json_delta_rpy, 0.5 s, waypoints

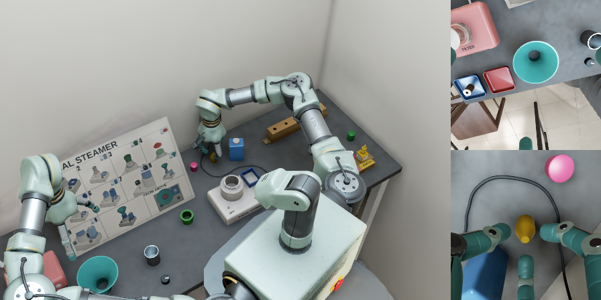R 569 -274 55, 0 0 -100, 93 -36 0, 35, tips 0 -26 147, 22 12 147, -22 13 146. L 515 287 284, 0 0 -100, 0 -100 0, 142, tips 0 82 147, 71 -41 147, -71 -41 147. Base. Camera -239 459 1378, 45 -45 -77, -72 -70 -2

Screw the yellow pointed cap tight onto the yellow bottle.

{"right": {"position": {"x": 0.0, "y": -1.0, "z": -14.0}, "rotation": {"roll": -0.3, "pitch": -0.5, "yaw": 0.0}, "thumb": {"thumb_x": 0.0, "thumb_y": -0.3, "thumb_z": 0.1}, "index": {"index_x": 0.2, "index_y": 0.2, "index_z": -0.1}, "middle": {"middle_x": -0.5, "middle_y": 0.4, "middle_z": 0.2}}, "left": {"position": {"x": 0.0, "y": 0.3, "z": -0.1}}, "base": {"forward": 0.0, "left": 0.3, "turn_left": 0.0}}
